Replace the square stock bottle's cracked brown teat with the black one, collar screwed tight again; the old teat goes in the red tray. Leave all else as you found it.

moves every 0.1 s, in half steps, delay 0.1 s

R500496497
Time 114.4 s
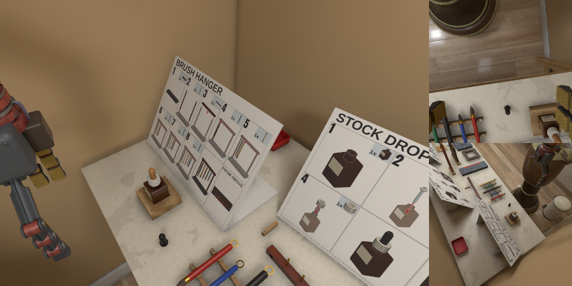C542 R440583298500600500450500586132e408447224

B502503500
B508509500
B516518500
B524527500
B530535500
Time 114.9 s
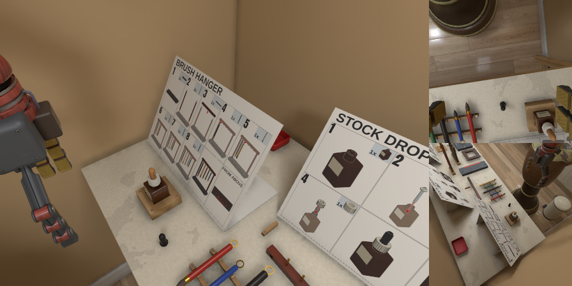C542 R442582307500600500450500586132e410447234

R499500501 B535540500
B539544500
B541546499
B541547499
B539545500
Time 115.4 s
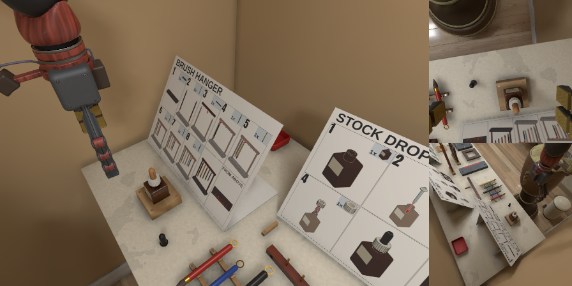C542 R448583338500600500450500586132e416447264

B535540500
B530534500
B524527500
B516519500
B508509500
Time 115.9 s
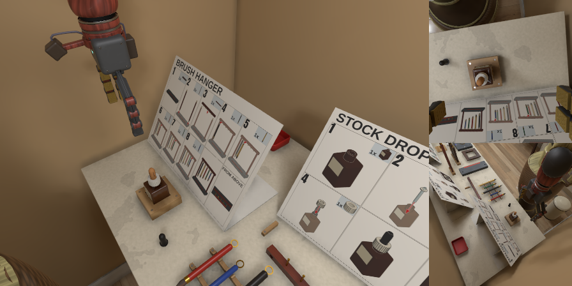C542 R453583360500600500450500586132e419447285

hold
hold
hold
hold
R506510495500526500460
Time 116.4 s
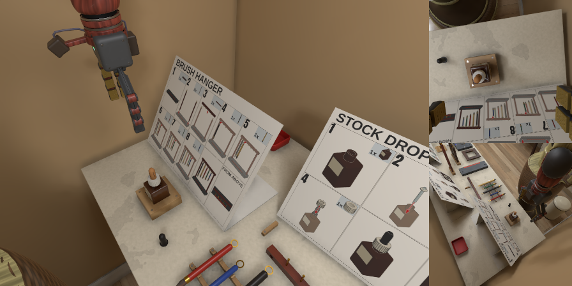C542 R453583361500600500450500586132e420447287

R511520482500556500460
R514534471500576500460
R516542467500588500500
R517554465499598499460
R518558467499604499460
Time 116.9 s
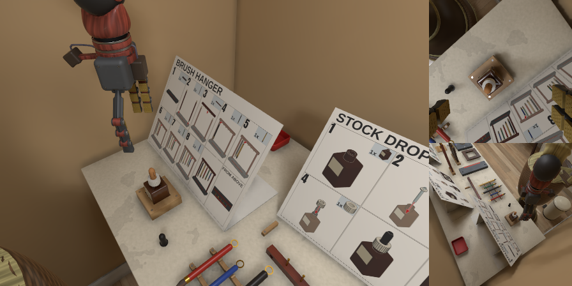C542 R457593354499600499520501598117e424450289

R515562472500606497460
R511562476500604497460
R506556483501600499460
R502550490501592499460
R500542494500578497460
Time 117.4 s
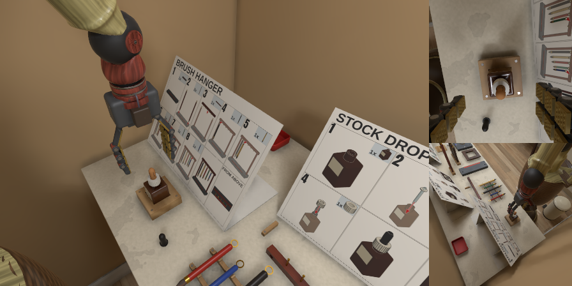C542 R460610350499600499592501540089e430456296

R499534496500562497461
R499524499501536499500
R497516497
R500506497
hold
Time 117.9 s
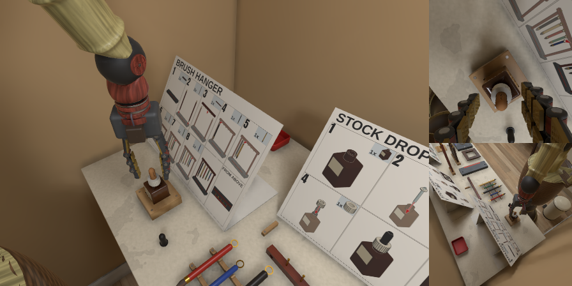C542 R460617350500600499599500511050e432460300

hold
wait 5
R497494497
hold
R499494496
hold
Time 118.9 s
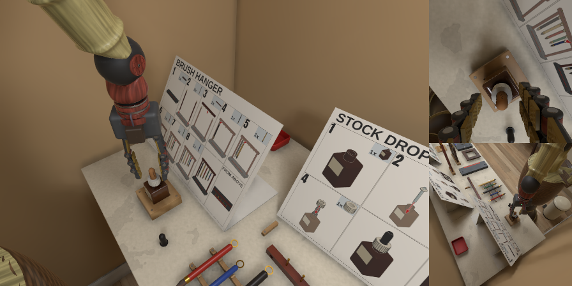C542 R460617349500600500599500511050e432459300

hold
R501510499
R503522497500500500488
R502526496
R500522497
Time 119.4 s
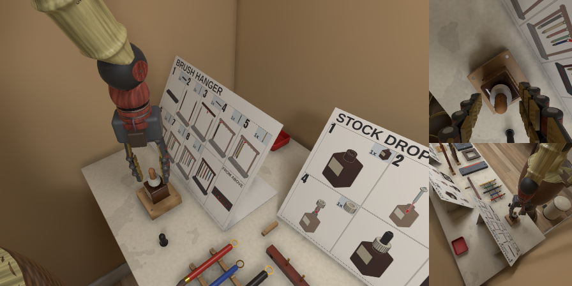C542 R460621349500600499599500511050e434462303

R499510496
hold
R500496497
R500498497501500499462
hold
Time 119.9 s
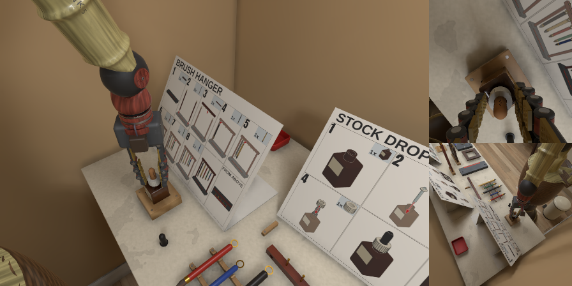C542 R460623349500600500599500511035e434463303

hold
hold
hold
hold
hold
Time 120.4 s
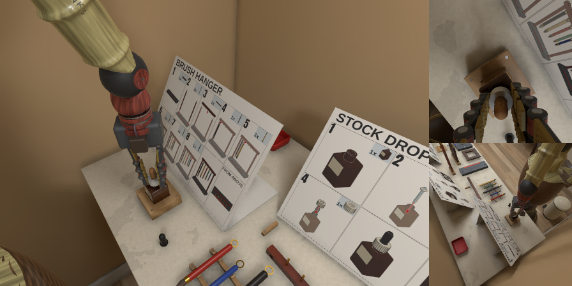C542 R460623349500600500599500511028e434463303

hold
R499496499501454501500
R499496499501406501500
R499496499500390500500
R499496499500390500500
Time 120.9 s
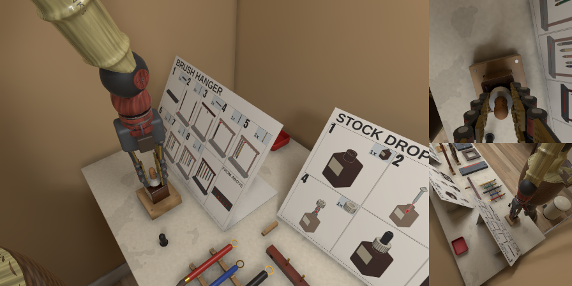C542 R460623349500600500579500561027e434463303

R500496497500388500500
R500496497499388501500
R499496496499390501500
R499496496501390501500
R499496496501388501500
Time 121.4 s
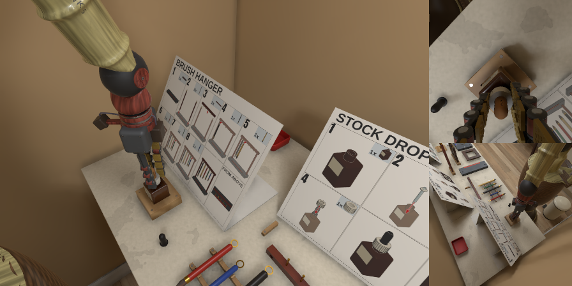C542 R460622349500600500487500599027e434463303

R499496496499388501500
R497496497499388501500
R497496497500388500500
R499496496500388500500
R499496496500390500500
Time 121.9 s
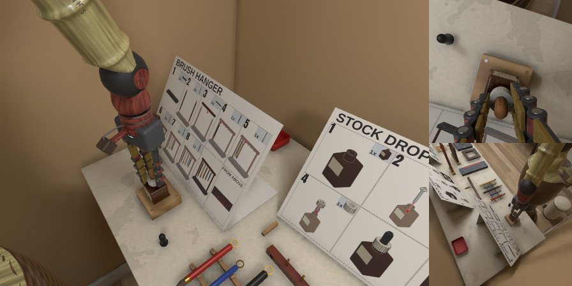C542 R460622349500600501407500538027e434463303

R500496497499390501500
R500496497497388500500
R500496497499388499500
R500496497500388500500
R500496497500388500500
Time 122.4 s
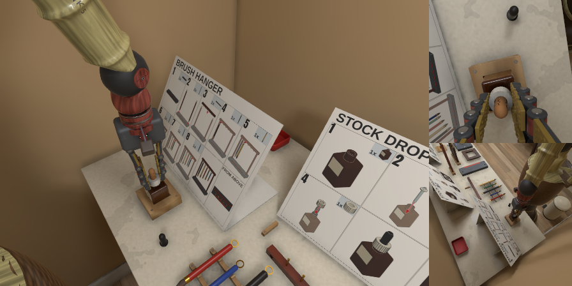C542 R460622349500600500421500439027e434463303

R500496497500388500500
R500496497500390500500
R500496497500390500500
R500496497501388499500
R500496497501396499510
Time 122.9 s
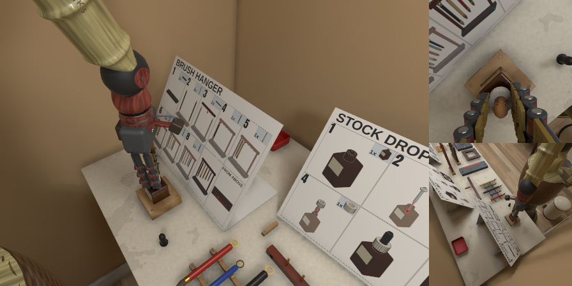C542 R460622349500600500513500401027e434463303

R500496497500434500500
hold
hold
hold
hold
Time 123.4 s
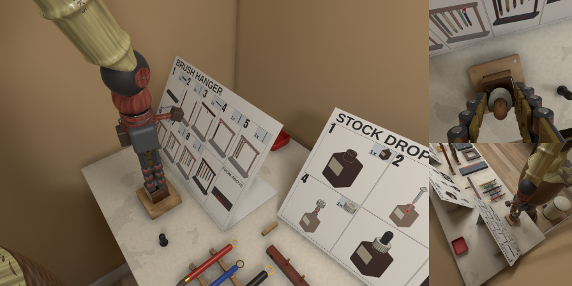C542 R460622349500600500541500409038e434463303

R499498499501508499500
R499498499501546499500
R500496497500588500500
R500496497500608500500
R500496497500610500500
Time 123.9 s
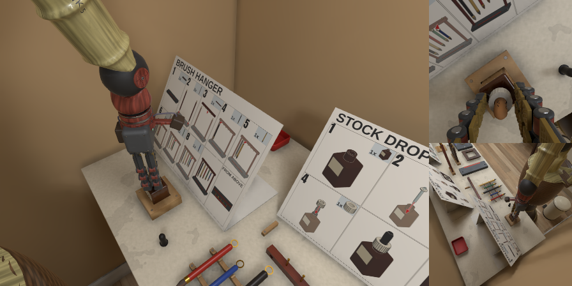C542 R460622349500600500487500401038e434463303

R497498497500612500500
R499496499500612500500
R500496497499610499500
R500496497499610499500
R499498499500612500500
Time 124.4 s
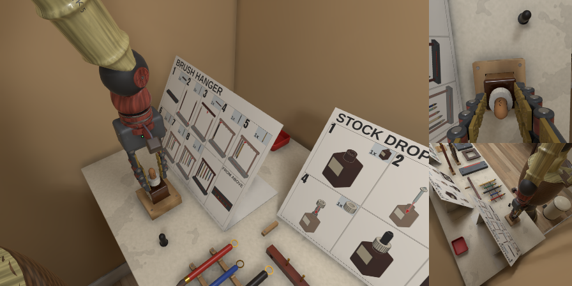C542 R460622349500600500408500461038e434463303

R500498497500612500500
R500496497500612500500
R500496497501612499500
R497496497501610499500
R497496497500610500500
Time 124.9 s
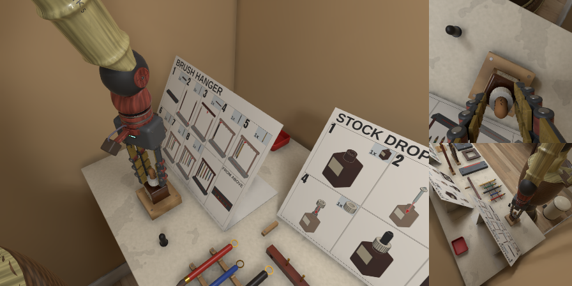C542 R460622349500600500420500560038e434463303

R500496497500612500500
R501498499500612500500
R500498497500610500500
R499496499500610500500
R497496497500612500500
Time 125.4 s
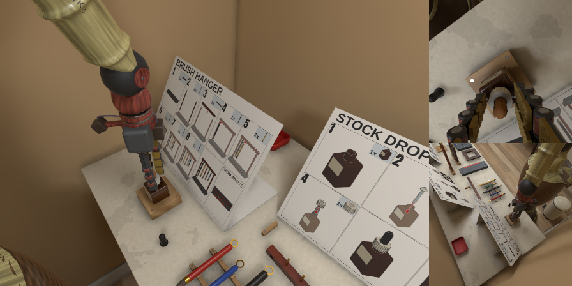C542 R460622349500600500512500599038e434463303

R497496497501612499500
R500496497501610499500
R500496497500610500495
R500496497500612500500
R499498499500604500500
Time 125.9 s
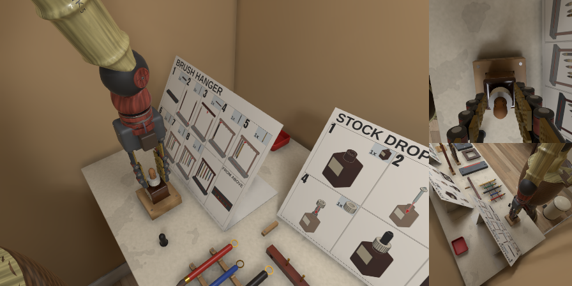C542 R460622349500600500592500539038e434463303

R499498499500564500500
R500496497500522500500
R500496497
R497496497500500500487
hold
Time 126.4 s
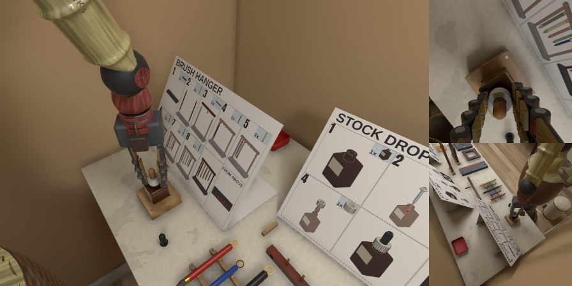C542 R460622349499600500599501511029e434463303

R500496497
hold
hold
hold
hold
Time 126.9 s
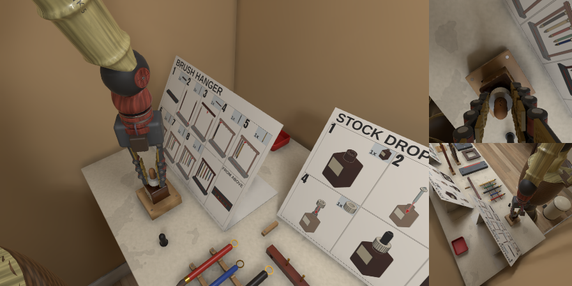C542 R460622349499600500599501511028e434463303

hold
R499496499501454499500
R499496499501408499500
R500496497500390500500
R500496497500388500500
R500496497500388500500
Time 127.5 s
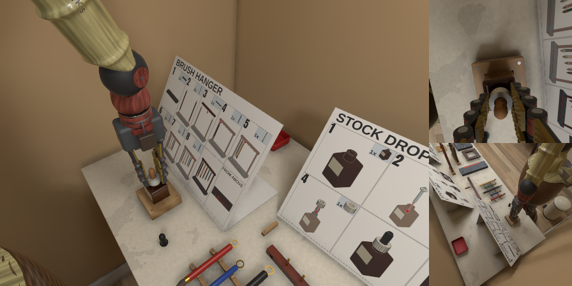C542 R460622349500600500572500569028e434463303

R500496497500390500500
R500496497500390500500
R500496497500388500500
R500496497500388500500
R499496496500388500500
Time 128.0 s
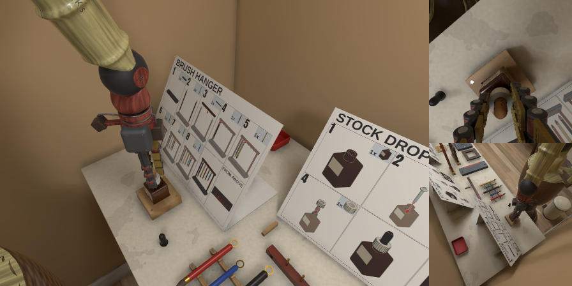C542 R460622349500600500476500597028e434463303

R499496496500388500500
R499496496499388501500
R500496497499390501500
R499496499500390500500
R499496499500388500500
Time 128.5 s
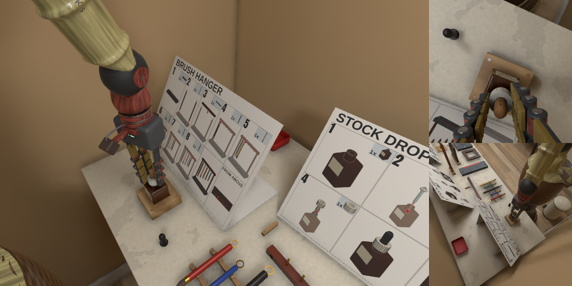C542 R460622349500600500404500529028e434462302

R499496496500388500500
R499496496500388500500
R499496496500388500500
R500496497500390500500
R500496497500390500500
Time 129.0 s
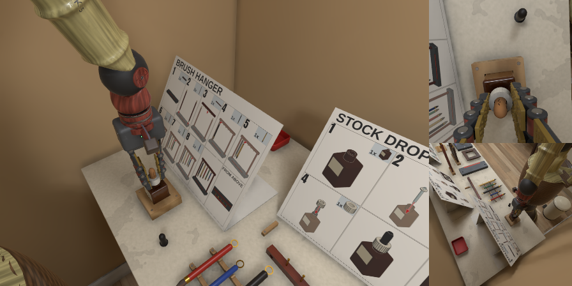C542 R460622349500600501428500431028e434462302

R500496497499388499500
R500496497499388499500
R500496497500388500500
R500496497500396500510
R500496497500436500500
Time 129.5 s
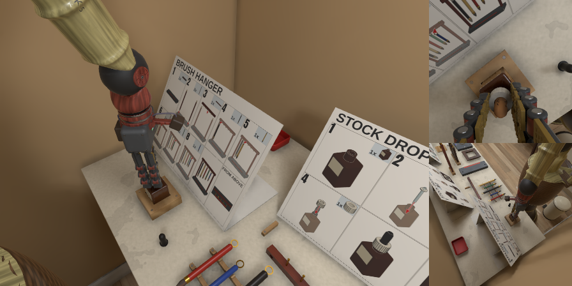C542 R460621349500600500523500403028e434462302

R500496497500476500500
hold
hold
hold
R497498497499508499500
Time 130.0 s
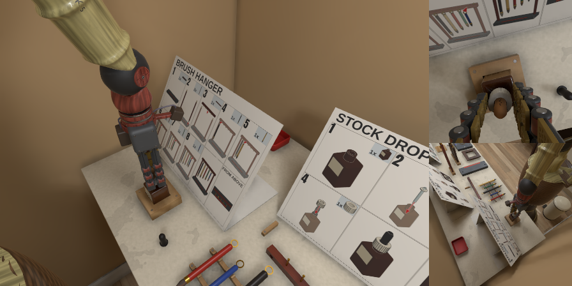C542 R460621349500600500541500409038e434462302

R497498497499548499500
R499496499500588500500
R500496497501608499500
R500496497501612499500
R499496499500612500500
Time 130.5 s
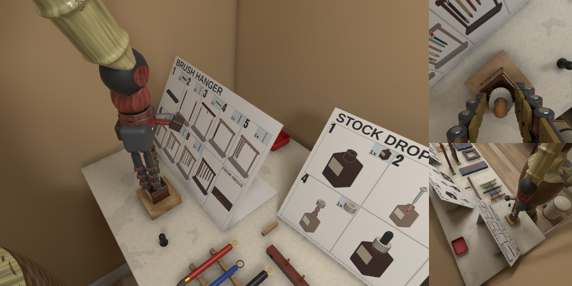C542 R460621349500600500477500403038e433462302

R499496499500610500500
R500498497500610500500
R500498497500612500500
R500496497500612500500
R497496497500612500500
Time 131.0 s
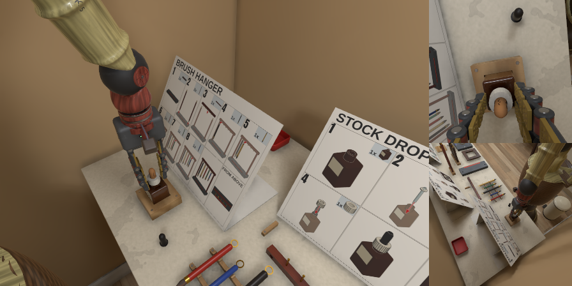C542 R460621349500600500404500471038e434462302

R497496497500612500500
R500498497500610500500
R500496497500610500500
R500496497500612500500
R499496499500612500500
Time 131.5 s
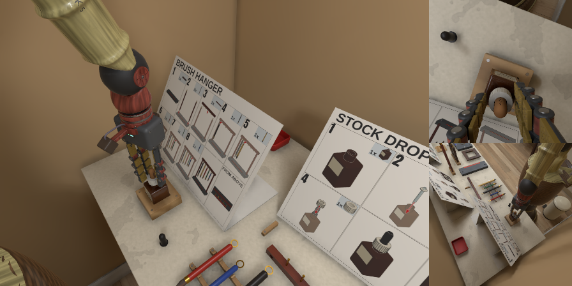C542 R460621349500600500427500568038e434462302

R499498499500610500500
R500498497499610499500
R500496497499612499500
R499496499501612499500
R497496497501610499500
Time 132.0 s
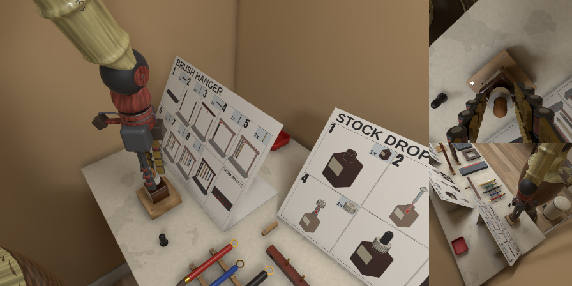C542 R460621349500600499523501597038e434462302

R499496496500610500500
R500496497500612500495
R500498497500612500500
R499498499500604500500
R499496499501564499500
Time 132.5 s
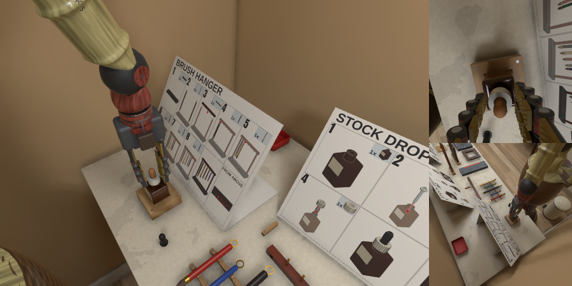C542 R460622349500600500595501530035e434463303

R499496499501522499500
hold
R500498497500500500487
R500496497
hold
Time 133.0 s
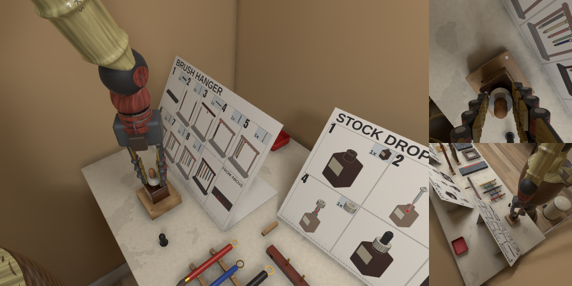C542 R460622349500600500599500511028e434463302

hold
hold
hold
R500496497500500500490
hold
hold
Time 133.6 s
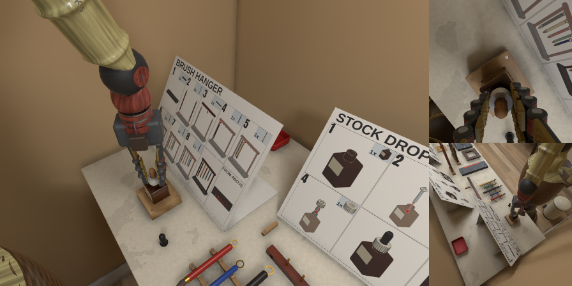C542 R460621349500600500599500511028e434463302

hold
hold
hold
R497496497500454500500
R497496497500406500500
R500496497500390500500
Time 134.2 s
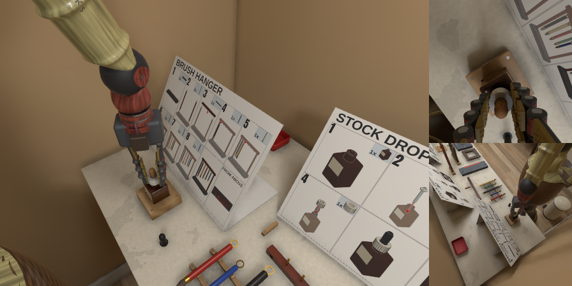C542 R460621349500600500594500534027e433462302

R500496497500390500500
R500496497500388500500
R500496497500388500500
R500496497500390500500
R500496497500390500500
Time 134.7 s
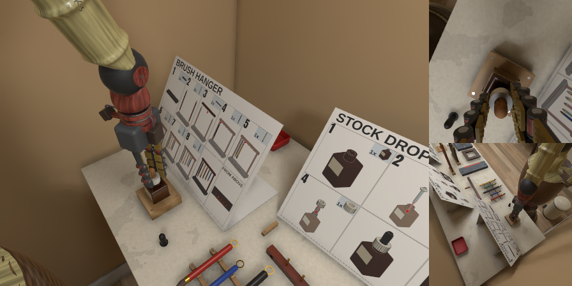C542 R460621349500600500518500598027e434462302

R500496497500388500500
R500496497500388500500
R500496497500388500500
R500496497500388500500
R500496497500388500500
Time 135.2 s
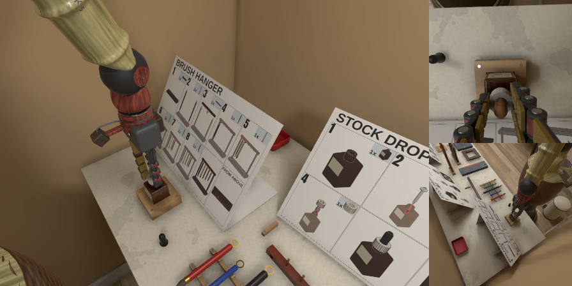C542 R460621349500600500424500565027e434462302

R499496496500388500500
R497496497500390500500
R497496497500390500500
R500496497500388500500
R500496497500388500500
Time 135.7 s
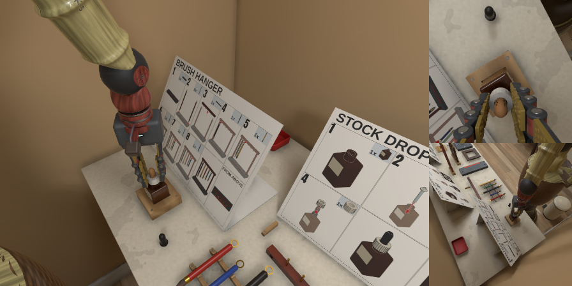C542 R460621349500600500406500467027e434462302

R500496497500388500500
R499496496500388500500
R499496496500390500500
R500496497500390500500
R500496497500388500500
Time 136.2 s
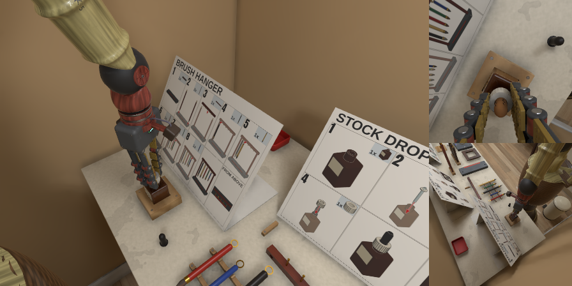C542 R460621349500600500481500402027e434462302

R500496497500396500510
R500496497500434500500
hold
hold
hold
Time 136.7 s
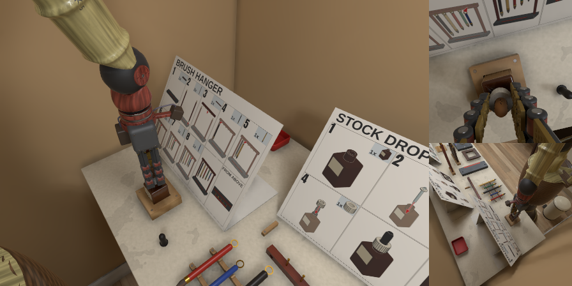C542 R460621349499600500541500409031e434462302

hold
R497496497501508499500
R497496497501546499500
R499496499500588500500
R500498497500608500500
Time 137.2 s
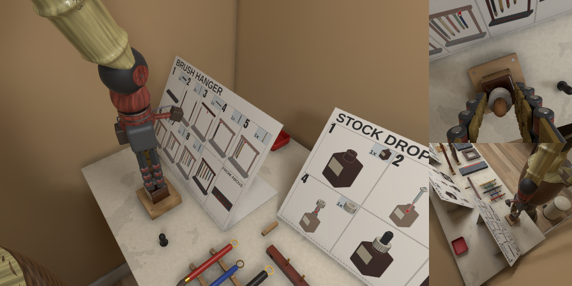C542 R460621349500600500518500402037e433462302

R500498497500610500500
R500496497500612500500
R499496499500612500500
R499496499500610500500
R499496496500610500500
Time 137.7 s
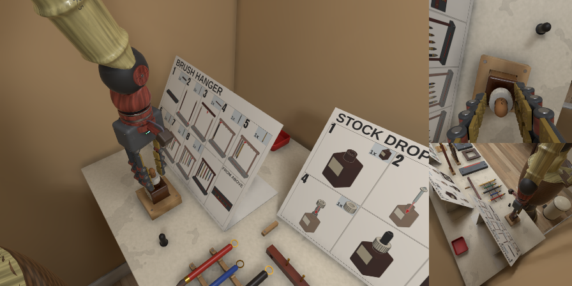C542 R460621349500600500424500435038e433462302

R500496497500612500500
R500498497500612500500
R500498497500612500500
R499496499500610500500
R499496499500610500500
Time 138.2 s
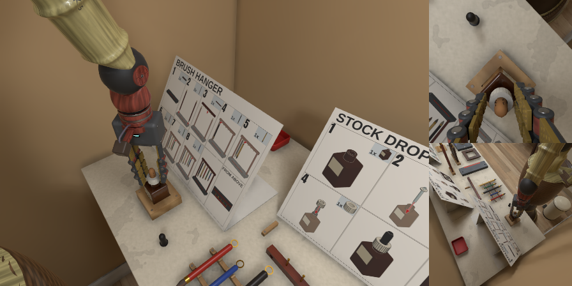C542 R460621349500600500406500533037e433462302

R500496497500612500500
R499496496500612500500
R499496496500612500500
R499498499500610500500
R499498499500610500500
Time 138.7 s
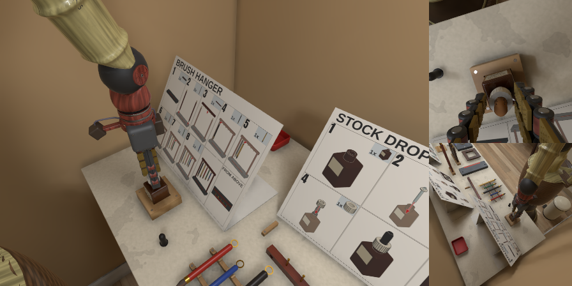C542 R460621349500600500481500598038e433462302

R499496499500612500500
R500496497500612500500
R500496497500610500500
R499496496500610500495
R499496499500612497500
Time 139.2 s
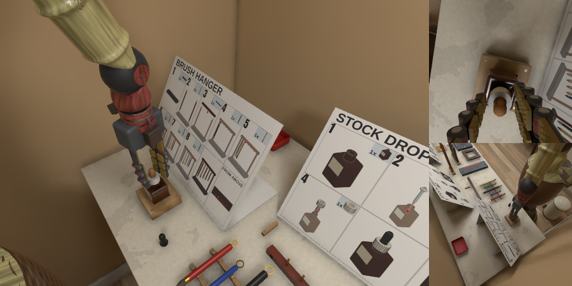C542 R460621349499600500575501566038e434462302

R499498499500604497500
R499498499500564500500
R500496497501522501500
R500496497500504500500
R499496496500500500468
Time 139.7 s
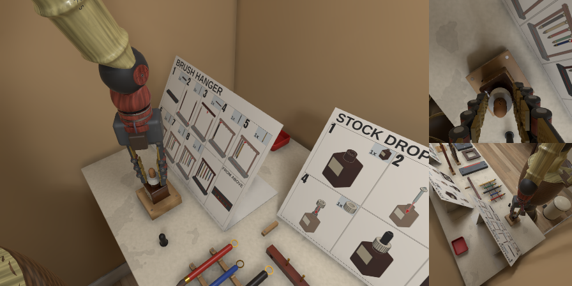C542 R460621349500600500599500511033e433462302

hold
hold
hold
hold
hold
